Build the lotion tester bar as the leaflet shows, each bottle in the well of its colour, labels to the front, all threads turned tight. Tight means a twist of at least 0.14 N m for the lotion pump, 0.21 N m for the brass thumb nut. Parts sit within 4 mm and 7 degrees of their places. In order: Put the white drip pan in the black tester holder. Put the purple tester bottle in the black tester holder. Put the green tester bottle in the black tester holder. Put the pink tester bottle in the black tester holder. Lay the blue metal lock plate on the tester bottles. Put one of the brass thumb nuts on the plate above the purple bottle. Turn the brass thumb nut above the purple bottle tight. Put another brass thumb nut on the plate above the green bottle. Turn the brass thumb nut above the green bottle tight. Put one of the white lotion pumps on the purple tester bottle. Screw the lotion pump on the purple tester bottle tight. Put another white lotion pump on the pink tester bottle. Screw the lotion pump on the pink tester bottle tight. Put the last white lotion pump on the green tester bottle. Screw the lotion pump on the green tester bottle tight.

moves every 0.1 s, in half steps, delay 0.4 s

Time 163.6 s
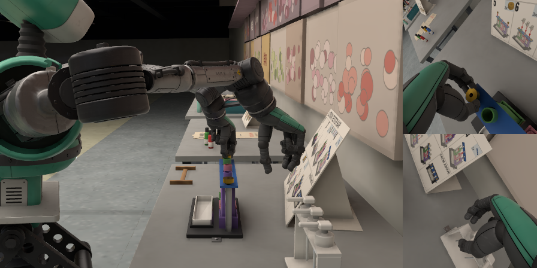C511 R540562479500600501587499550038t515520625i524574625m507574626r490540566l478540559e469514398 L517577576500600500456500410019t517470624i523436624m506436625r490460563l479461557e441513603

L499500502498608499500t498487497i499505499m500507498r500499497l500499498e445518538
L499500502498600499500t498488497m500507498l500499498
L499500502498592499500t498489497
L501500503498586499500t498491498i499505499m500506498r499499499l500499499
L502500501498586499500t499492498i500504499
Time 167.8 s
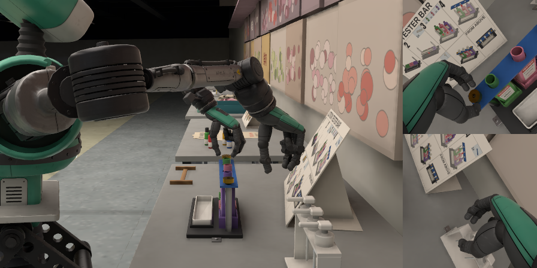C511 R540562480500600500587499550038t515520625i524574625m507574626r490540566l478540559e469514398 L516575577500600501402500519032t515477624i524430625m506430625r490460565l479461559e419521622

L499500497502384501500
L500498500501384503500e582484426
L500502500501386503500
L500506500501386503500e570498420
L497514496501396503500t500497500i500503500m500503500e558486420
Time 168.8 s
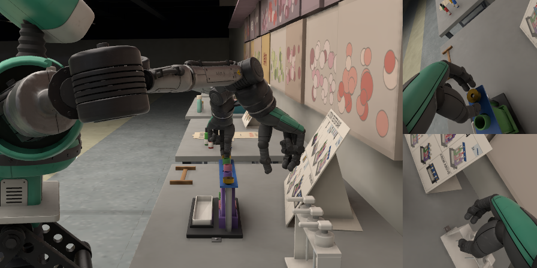C511 R540562480500600500587500550038t515520625i524574625m507574626r490540566l478540559e469514398 L517577577500600500510500400029t515475624i524432625m506431625r490460566l479461560e447518597

L500500500500550500500t501483495i499508498m500507497r500500497l500500497
L500498500500578500500t502478493i498511497m499509496l501500497
L499498502500598500500t501480494r500500497
L499498502500608500500i498510497m500510496r500500497l501499498
L499500502500612500500t501482494l500500498
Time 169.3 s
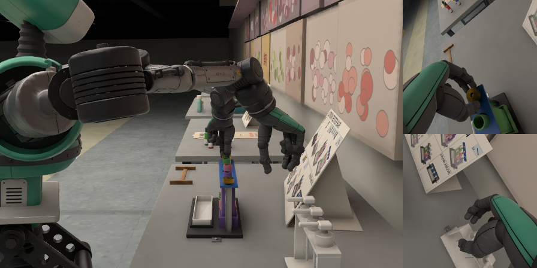C511 R540562480500600500587500550038t515520625i524574625m507574626r490540566l478540559e469514398 L516577576500600500502500400022t516471624i524434625m506435625r490460565l479461559e448513595

L499500502500612500500t501483494i499509497m500508497r500500497l500500498e421508568
L499500502498612499500t500484495r500500497l500500498
L500500500498610499500t500486496i499508498m500507498l500499498e434514548
L500500500498606499500t500487496r499499498l500499498
L500498500498598499500i498507498l500499498
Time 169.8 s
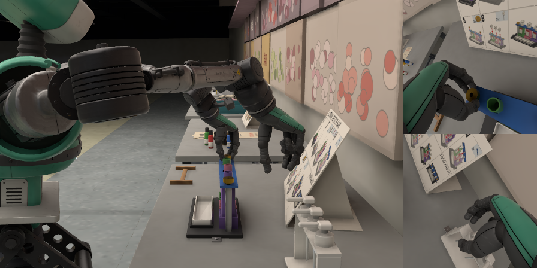C511 R540562480500600501587499550038t515520625i524574625m507574626r490540566l478540559e469514398 L516578577499600501424500435019t516470624i524436625m506436624r491460561l479460555e434512610

L500500500498590499500t500488497r500499498
L500500500498588499500t500489497m500507498r500499499l500499499
L500498500498588499500t500489497i499506498m500506498l500499499
L500498500498590499500r500498499e525554491
L500500500500598500500t500489497
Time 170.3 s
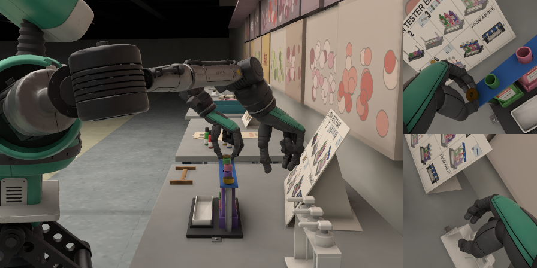C511 R540562480500600500587499550038t515520625i524574625m507574626r490540566l478540559e469514398 L516578577500600502402499521020t515470624i524435625m506435625r490459557l478459552e420516621

L500500500500606500500
L499500497501612498500
L499500497499610497500
L499498497498596499500e579500427
L498498499500574500500t500491497i499505499m500505498
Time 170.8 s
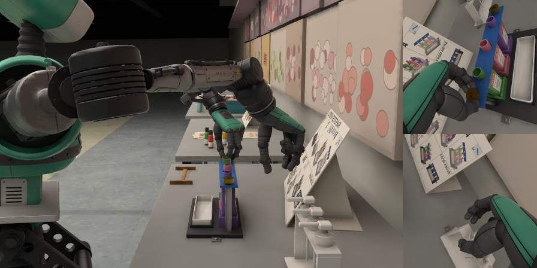C511 R540562480500600500587499550038t515520625i524574625m507574626r490540566l478540559e469514398 L517578577500600501447499585020t515470624i524435625m506435625r490457556l478458551e424527620

L498496499502542501500t500496499i500501499m500502499
Lt499500500i500499500m500499500
L497498498503504499500t499501500i500499500m500497500
Lt499501500i500498500m500496500
Lt499502500i500497500m501495500
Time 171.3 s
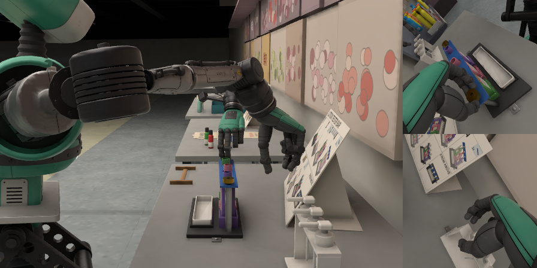C511 R540562480500600500587500550038t515520625i524574625m507574626r490540566l478540559e469514398 L517577577502600498524501597020t515471624i524436625m505437625r490457556l478458551e443530604

Lt500502500i500497500m501493501
Lt500502500m501492501
L497498498m501491501
Lm501490501
Lm501490501
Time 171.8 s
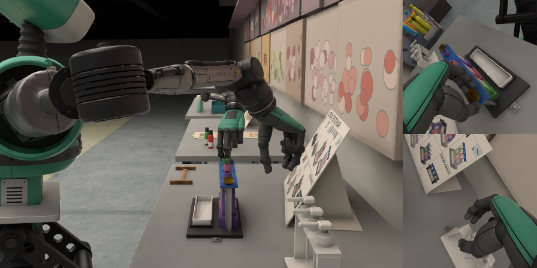C511 R540562480500600500587500550038t515520625i524574625m507574626r490540566l478540559e469514398 L517577577501600498527501596024t515474624i524433625m505437624r490457556l478458551e444530602

Lm501489501
Lm501489502
Lm501490502
hold
Lm500491503
L500500500504480500500
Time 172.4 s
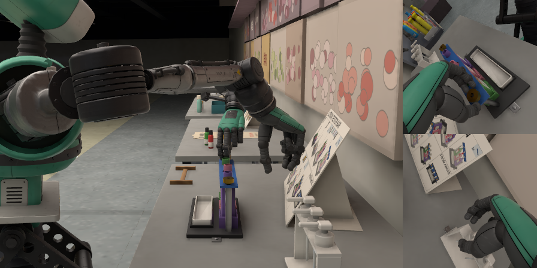C511 R540562480500600500587500550038t515520625i524574625m507574626r490540566l478540559e469514398 L517577577501600498527502596028t515475624i524431625m506434623r490457556l478458551e444530602

L500494500504438500500
L500490500503404502500m500493502e420490579
L497492501502388501500e408484579
L497494501501386498500t500501500m500504499r500501502l500501501e411478565
L499498502501390498500i500499500m500506499r500502506l501502505
L500498500501396498500r500501505l500501504
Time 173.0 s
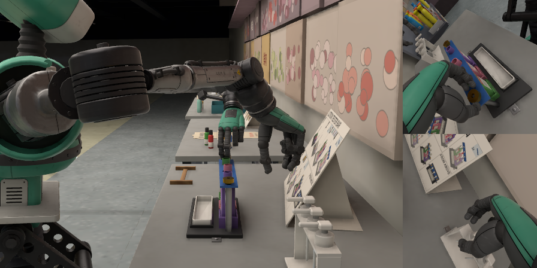C511 R540562480500600501587500550038t515520625i524574625m507574626r490540566l478540559e469514398 L517576576501600499510501599031t515475624i524431625m506427626r490457556l478458551e440530607

L498502499498402499500m500503499r500501503l501502504e459466521
L499498497499408497500r500500502l501502503
L498498499501408498500l501501503
L501496498500406500500r500500502e510492494
L501500498500402500500r500500502
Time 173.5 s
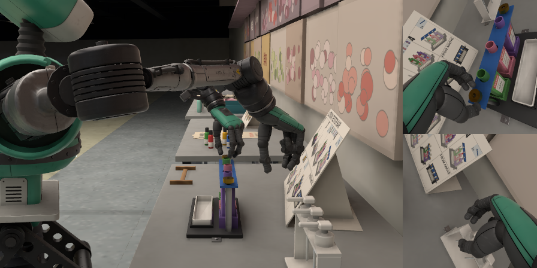C511 R539562480500600500587499550038t515520625i524574625m507574626r490540566l478540559e469514398 L516575577500600502425499567032t515476624i524431625m506428626r490459561l478460555e422524621

L501502498500394500500l500500502
L500500500500388500500r499500502e561482460
L501498498500386500500
L501498498502384501500r500501501e580484434
L499500497501384503500e579492427
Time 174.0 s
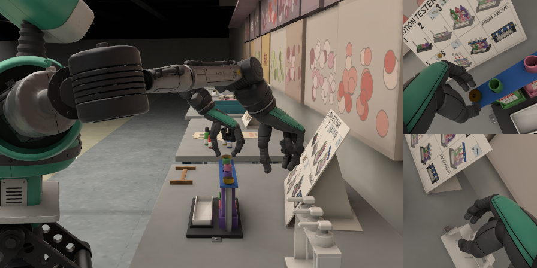C511 R540562480500600500587499550038t515520625i524574625m507574626r490540566l478540559e469514398 L516575577500600501400500499031t515476624i524430625m506430625r490459563l479461558e421520621

L498502499501384503500
L499510497501384503500e568506419
L497514496501398503500t500497500i500502500m500503500e554492423
L497510496501438503500t500496500i500503500m500504500e533480445
L498504499t500496500m500504500e511484476
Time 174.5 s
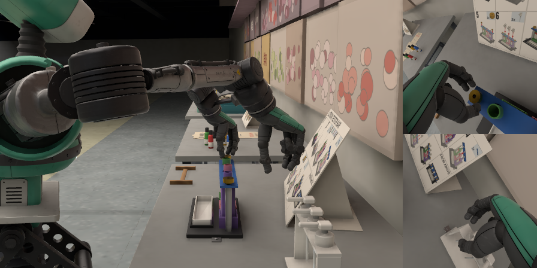C511 R540562480500600500587499550038t515520625i524574625m507574626r490540566l478540559e469514398 L517575577501600500453500412031t515476624i524430625m506430625r490460566l479461560e438516608

L497500501500502500500t500496500i500503500m500504500e500486496
L499500502500514500500i500503500e493484505
L499500502500532500500t499500500i500501500m501500500
L500500500500554500500t501492498i499502500m500503499r500500499l500500499
L499498502500580500500t501485496i499505499m500506498r500500497l501500497
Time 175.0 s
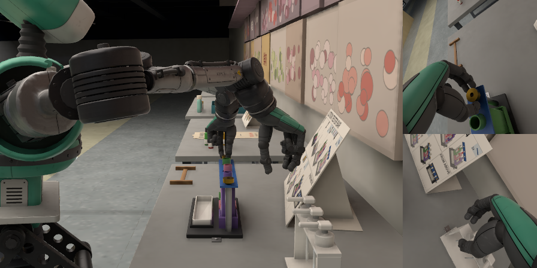C511 R540562479500600500587500550038t515520625i524574625m507574626r490540566l478540559e469514398 L517577576500600500519500402025t515473624i524433625m506433625r490460566l479461560e449515593

L499500502500600500500t501485495i499506498
L499500502500610500500t501484496i499507498m500507498r500500497l501499497
L499500502500614500500t501484495i499507498m500507497r500500497l501500497
L499500502500614500500t501483495i499508498m500508497e420508570
L499500502498612499500t500484495m500507497r500500497l500500498
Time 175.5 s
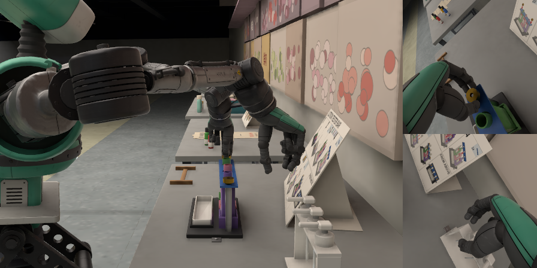C511 R540562479500600501587500550038t515520625i524574625m507574626r490540566l478540559e469514398 L517577577500600500482500402021t515471624i523435625m506436625r490460565l479461559e444511599

L500500500498608499500e434514546
L500500500498604499500t499486496i499507498m500506498r500499497l500500498
L500500500498598499500t499487496l500499498
L500500500498590499500
L500500500498586499500t500488497r499499499l500499499
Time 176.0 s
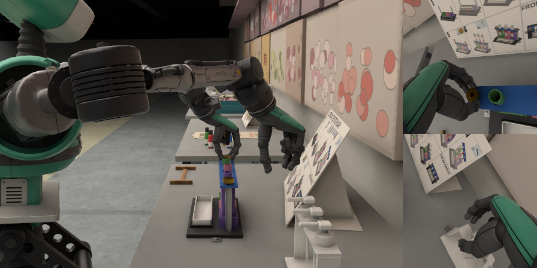C511 R540562480500600501587499550038t515520625i524574625m507574626r490540566l478540559e469514398 L517578577499600502409500459020t516470624i523435625m506437625r490460560l479461554e427512616

L500498500498586499500l500499499
L500500500500588500500e524558493
L500500500500596500500i500506499r500499499l500499499
L500500500500606500500t501488497m500506498
L500500500500614500500t501489497r500498499
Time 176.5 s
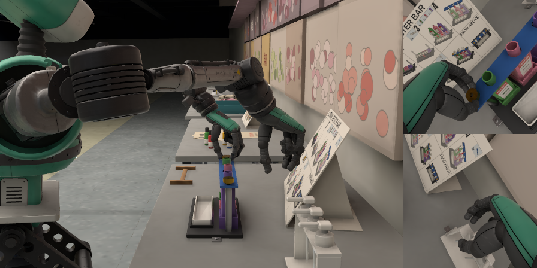C511 R540562480500600500587499550038t515520625i524574625m507574626r490540566l478540559e469514398 L517578577500600501409500540020t515470624i523435625m506436625r490459557l479460552e419518622

L499500497498614499500t500490497i499505498m500505498e587510429
L499498497498598499500t500491497
L498498499501576498500t500492498i499503499m500504499
L498498499503546499500t500496499i500501500m500501499
Lt500499500i500500501m500499500
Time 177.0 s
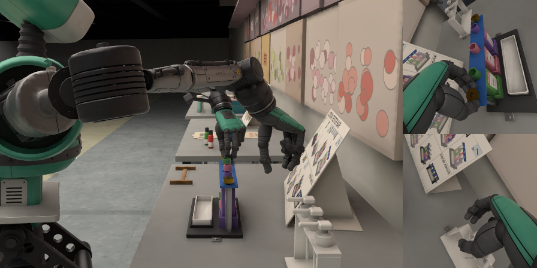C511 R540562480500600500587499550038t515520625i524574625m507574626r490540566l478540559e469514398 L517578577501600501472499596020t515470624i524435625m506436625r490458556l478458551e431529615

Lt499500500i500499500m500497500
Lt499501500i500498500m500496501
Lt499502500i500497500m501495501
Lt500504500i500496500m501493500
Lt500503500i500498500m501492500
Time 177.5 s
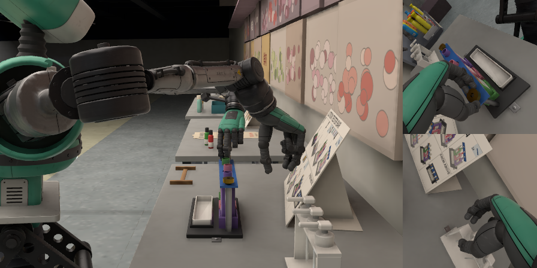C511 R540562480500600500587500550038t515520625i524574625m507574626r490540566l478540559e469514398 L517577576501600499527501596021t516472624i524434625m506438625r490457556l478458551e445530602

Lm501491501
L497498498m501490501
Lm501489501
Lm501489502
Lm501488502
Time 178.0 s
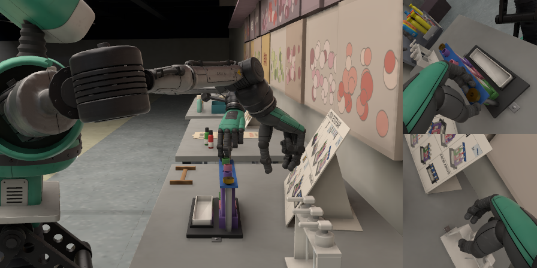C511 R540562480500600500587500550038t515520625i524574625m507574626r490540566l478540559e469514398 L517577577501600499527501596027t515476624i524430625m506436624r490457556l478458551e445530602

Lm501488502
Lm502487502
Lm502487502
L496496495503484499500m502486502
L496488495503444499500
L496484495503408499500m501486502e421488580
L495488497502388501500m500489502e410480580
L497494501500386500500m499504500r500501501e410476567
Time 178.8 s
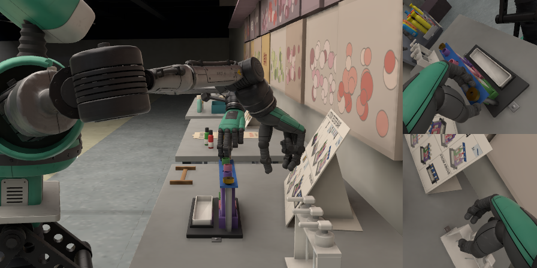C511 R540562480500600500587500550038t515520625i524574625m507574626r490540566l478540559e469514398 L517577577501600499527501596029t515476624i524430625m506434624r490457556l478458551e445530602

L499498502501390498500m499509499r500502504l500501501
L500500500499396497500i500499500m499509499r500501503l501502505
L500498500499402497500r500502507l500501504
L498498499499406497500r500501505l500501503e475458509
L499498497500408500500r500500504l501502503
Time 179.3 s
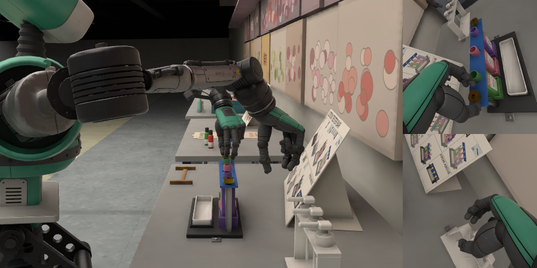C511 R539562479500600501587499550038t515520625i524574625m507574626r490540566l478540559e469514398 L516575577500600501456499590036t515476624i524430625m507421626r490457556l478458551e428527617

L499498497500406500500r500500502e511486492
L501500498500404500500r500500502l501501502
L500500500500396500500
L500498500500388500500r500500501l500499501
L501500498500384500500e576486446
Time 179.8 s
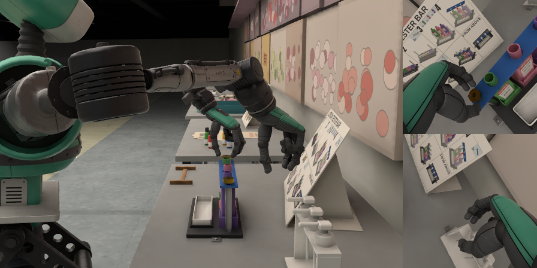C511 R540562480500600500587499550038t515520625i524574625m507574626r490540566l478540559e469514398 L516576577500600501403500525032t515476624i524430625m507429625r490459564l478461556e419518622

L501500498502384501500l500499501
L501498498502384501500e580486425
L499502497501384503500l500500501
L498508499501386503500e571504418
L495514497498396503500t500497500i500503500m500503500e556498424
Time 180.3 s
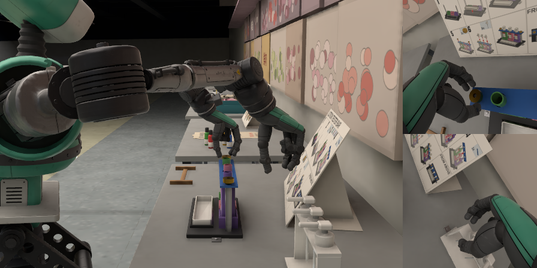C511 R540562480500600500587499550038t515520625i524574625m507574626r490540566l478540559e469514398 L516575577500600500421500439032t515476624i524429625m507429625r490459566l479461558e430517615

L497510498499434502500t500495500i500505500m500505500e534490448
L498504499i500505500m500505500
L497504501502500501500t500495500i500505500m500505500
L499500502500512500500t499501500i500505500m500505500
L500500500500530500500t500492498i499503499m500503499
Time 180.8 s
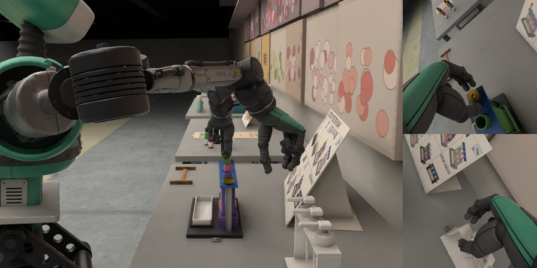C511 R540562480500600500587500550038t515520625i524574625m507574626r490540566l478540559e469514398 L516577577500600500507500400031t515476624i524430625m506430625r490460566l479461559e447516596

L500500500500550500500t501480493i498507497m499507496r500500497l500499498
L500500500500578500500t503470488i498512495m499511494l501500497
L499500502500600500500t502476492i499510497m500509496r500500497l501499497e446480564
L498500503500610500500t502474490i498513496m500511495r500500497l501499498
L499500502500612500500t502472489i498514495r500500497l500500498
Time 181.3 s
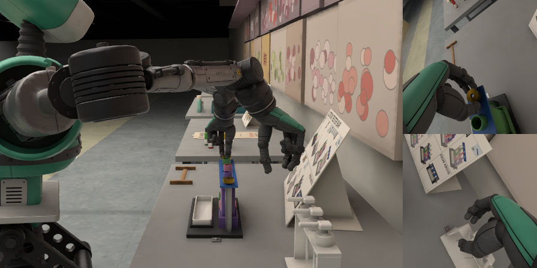C511 R540562480500600500587499550038t515520625i524574625m507574626r490540566l478540559e469514398 L516577577500600500509500400022t516473625i524436626m506437626r490460566l479461559e448515595

L501500503500614500500i498515495m499512495r500500497l500500498e421506568
L500500500498614499500t501473490r500500497l500500498
Re500500500 L500500500498612499500i498514496m500511496l500499498e433512547
L500500500498608499500t501474491r500499498l500499498
L500498500498600499500t502476491m500511496r500499498l500499498
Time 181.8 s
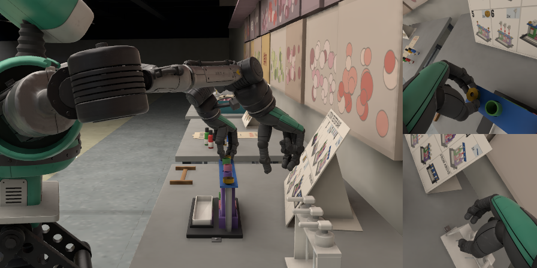C511 R539562479500600501587499550038t515520625i524574625m507574626r490540566l478540559e469514398 L516578577499600501433500426019t516470624i524436625m506437624r490459561l479460555e435512610

L500500500498592499500t501477492i497513496m500511496
L500500500499588497500t501479493i497512496m500510496r499499499l500499499
L501498498499588497500t501480493m500509496
L501498498500588500500t501481494i499511497r499499499e525556491
L499500497500596500500m500508497r500499499
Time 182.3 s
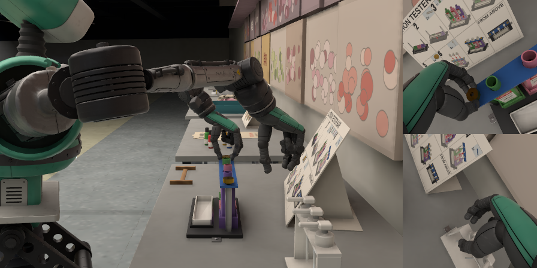C511 R540562480500600500587499550038t515520625i524574625m507574626r490540566l478540559e469514398 L516578577499600501401499511019t515470624i525436625m506437625r490459557l478459552e420515621

L498500499500606500500t501480494
L498500499500612500500t500485496i499509498m500506498
L497500496500614500500t500487496i498508498
L497498498500598500500t499486496i498509497r500499500
L495498497500576500500t498487496i499508497m500504498
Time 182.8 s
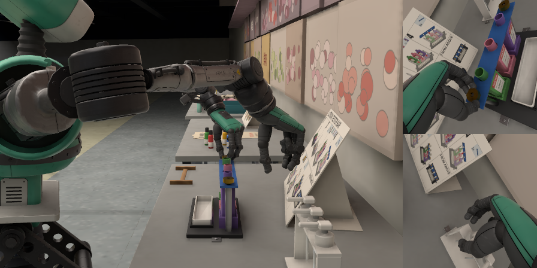C511 R540562480500600500587499550038t515520625i524574625m507574626r490540566l478540559e469514398 L517578577500600501437499578019t516470624i524436625m506437625r490458556l478458551e424527620

L496498500501546498500t498494498i500503499m500501499r500500499
Lt498500500i501499500m500498500r500501500
L495498502503506499500t497500500i500498501m501497501
Lt497501500i500497501m501496501
Lt498501499i500497500m501495500
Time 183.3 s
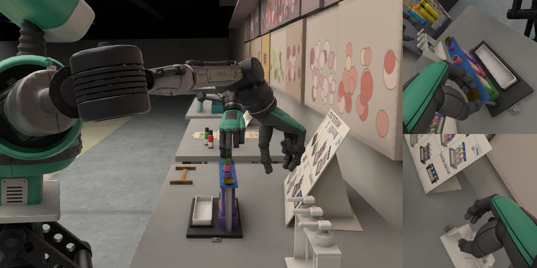C511 R540562480500600500587500550038t515520625i524574625m507574626r490540566l478540559e469514398 L517578576501600499518501598019t519471624i523436625m506439624r490457556l478458551e442531604

Lt498504500i500495500m501492501
Lt498505500m501490501r500501502l500500503
Lt498503500m501488501r500502506l501502505
Li500500499m502488502r500501505l501503504
L495498497m502487502l501502504
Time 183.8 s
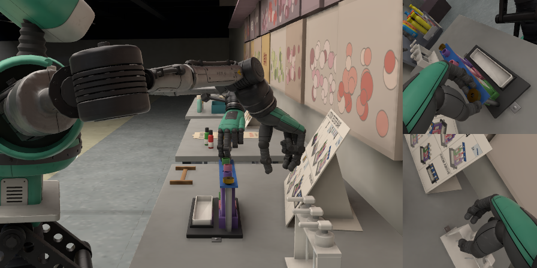C511 R540562480500600500587500550038t515520625i524574625m507574626r490540566l478540559e469514398 L517578576502600499527501596023t518473624i524433626m505438624r490458556l478458551e444531602

Lm502487502r500500502l500501504
Lm502486502r500500502l500500503
Lm502485502r500500502
Lr500500502
Lm502484503r500500502
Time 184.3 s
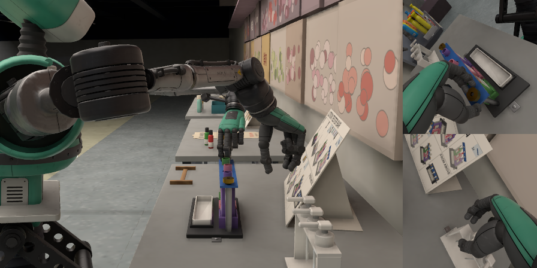C511 R540562480500600500587500550038t515520625i524574625m507574626r490540566l478540559e469514398 L517578577502600499527501596030t516477624i524430625m506435624r490459561l479461556e444531602

L494500494503486502500i500499500m502483503r500500502
L496498495503452502500m502482503e458494547
L496500495504420500500
L497502496503402499500m501485502
L499504497502398501500e418488565
L500502500500398500500m499502500
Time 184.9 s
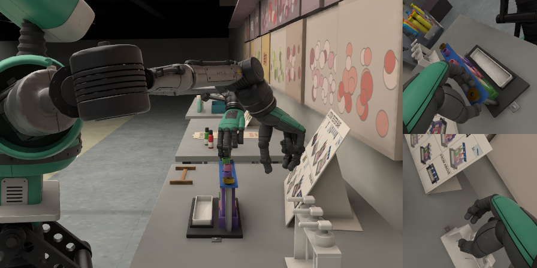C511 R540562480500600500587500550038t515520625i524574625m507574626r490540566l478540559e469514398 L517577577501600499524501597031t516477624i524429625m507432624r490460565l478461559e444531603

L499500502501412498500t499496500i500503500m498506499
L496500503499450497500t499490500i500509500m498513498
L495500504499482497500i500510500m499514499
Lt500497500i500504500m500513499
L499502502500502500500t501502500i499498500m500511500
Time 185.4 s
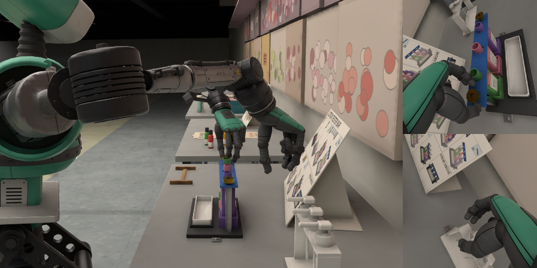C511 R540562479500600501587500550038t515520625i524574625m507574626r490540566l478540559e469514398 L517577577500600501448499585040t516477624i524429625m508416627r490460566l479461559e426528619

L499502502500506500500t501492497i498506498m500501498r500500499
L499502502500514500500t502479493i498513497m500505497r500500497l500500498
L498502503502528501500t503469487i498518494m499511493l501500497
L501500503500540500500t502478492i498515496m500510496r500500497e524504486
L502500501500548500500t501483494i498513496m500508497r500500497l501499497
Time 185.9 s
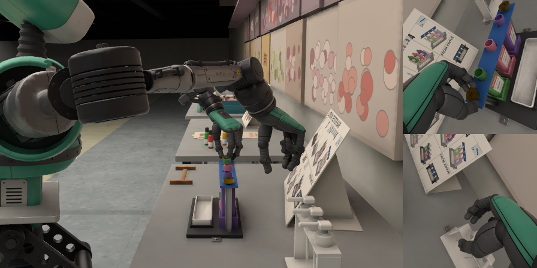C511 R540562479500600501587499550038t515520625i524574625m507574626r490540566l478540559e469514398 L516577577501600500430500572023t515471624i524434626m506433626r490460566l479461559e421527621

L500498500500546500500t500480493i497514495m500509497
L498500499500528500500t499477491i497516495m500510497r500500497l500500498
Lt498475489i497517494m500511496l500500498
Lm501510496r500499497l500500498
Lt497476490l500499498
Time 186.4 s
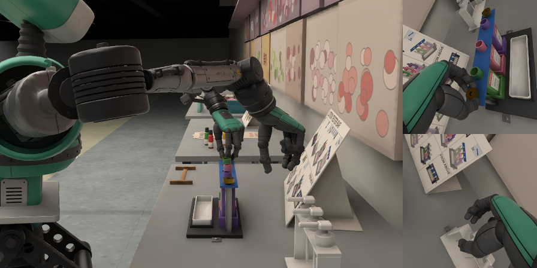C511 R540562480500600500587499550038t515520625i524574625m507574626r490540566l478540559e469514398 L516578577501600500451500587018t518467623i525435626m506433624r490460562l479461556e426528619

L500498500500502500500t496476490
L500500500500520500500t496477490i498516494m500509496r499499498l500499499
L500500500500542500500
L502500501500558500500t494478491i498515495m500508497r499499499l500499499
L502500501501564498500
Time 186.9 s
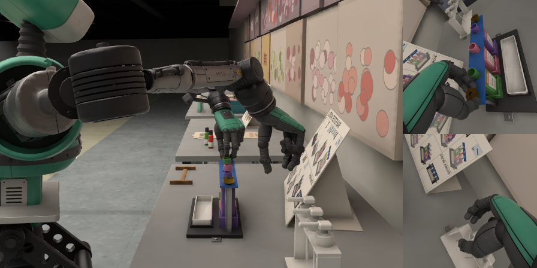C511 R540562480500600500587499550038t515520625i524574625m507574626r490540566l478540559e469514398 L516578577501600500462500592017t519467623i524435625m506434624r491459558l479460552e428529617

L502498501501566498500
L503498499500564500500e556492440
L504498497500546500500t491480491r500499500
Lt489481492m502507498
Lt486481492m502506498
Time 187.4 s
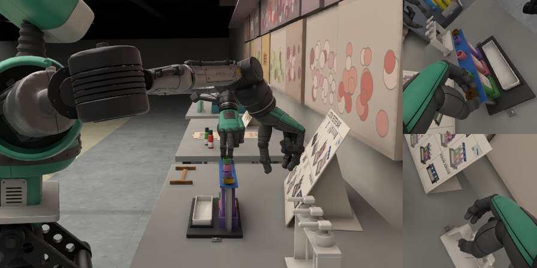C511 R540562480500600500587499550038t515520625i524574625m507574626r490540566l478540559e469514398 L516578577502600500502500600017t520466623i524435625m505434624r490458556l478458551e436531611

Lt485482492
Lt484482492i498513496m502505498
L501500498t495490497i499508498m501503499
Lt498498500i500501500m500501500
Lt500501500i499499500m500499500
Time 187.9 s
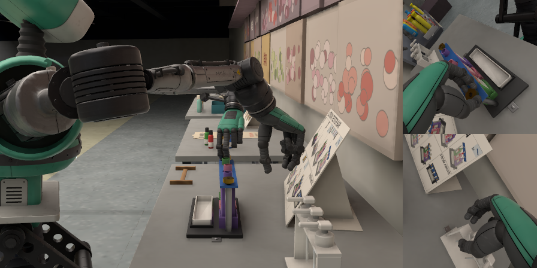C511 R540562480500600500587499550038t515520625i524574625m507574626r490540566l478540559e469514398 L516577577502600499526501596014t523465623i524437625m505434624r490457556l478458551e444530603

Lt499501500i499498500m500498500
Lt498502500i499498500m500496500
Lt498502500i500498500m500495500
Lt495508500i500495499m501491500r500501502l500501502
Lt492510500i499495499m501489501r500503504l500501503
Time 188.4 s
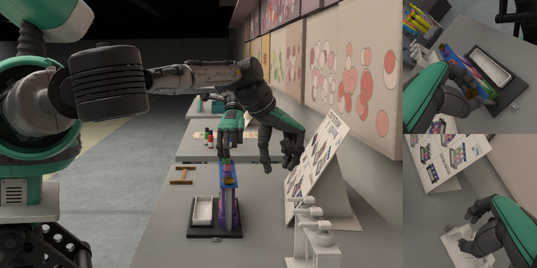C511 R540562480500600500587499550038t515520625i524574625m507574626r490540566l478540559e469514398 L517577577502600499527501596017t525466623i525435626m504435624r490457556l478458551e444530602

Lt493508501i499495500m502488502r500502506l501502506
Li499499501m502487503r500501504l500501504
Lm503486502l500500503
Lt499500500m503486502r500500502l500500502
L495498493502502501500m503485502
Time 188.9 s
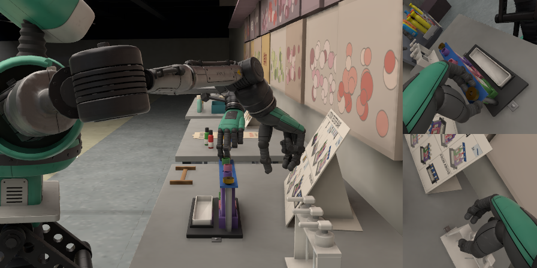C511 R540562480500600500587500550038t515520625i524574625m507574626r490540566l478540559e469514398 L517578578502600499527501596030t518475624i524429625m505432623r490459559l478459553e444530602

L495500493m502484502r500500502
Li500501499m502483502r500500502l501500501
L495500493t500499500i500502499m501489502r500500502l501501501
L493492487t500496499i500504499m500498501r500500501
L490482481503500502500t499500500i500501500m500499501r500500501
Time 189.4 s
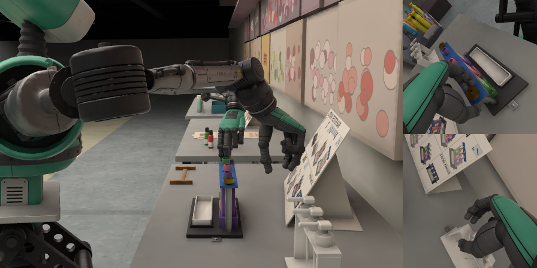C511 R540562480500600500587500550038t515520625i524574625m507574626r490540566l478540559e469514398 L517577578502600499526500596034t515478624i524428626m506430624r490460564l478460558e444530602

L491480483503464502500t500501500
L497486494503418499500m500498501e427492574
L498496503501386498500e406490587
L498500503499378497500m500501500
L497502501498384499500
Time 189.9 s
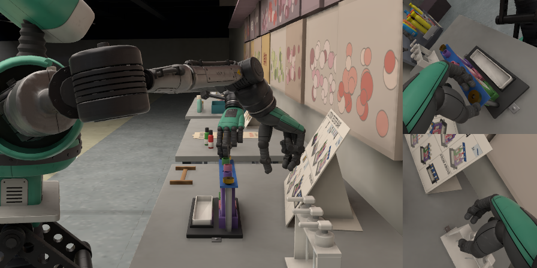C511 R540562480500600500587500550038t515520625i524574625m507574626r490540566l478540559e469514398 L516575576501600500525499597032t515476624i524430625m506429625r490460566l479461559e444529602

L499500497499394497500e436470538
L499500497499400497500
L499502497499404497500
L500502500498406499500
L500502500500402500500e509504496
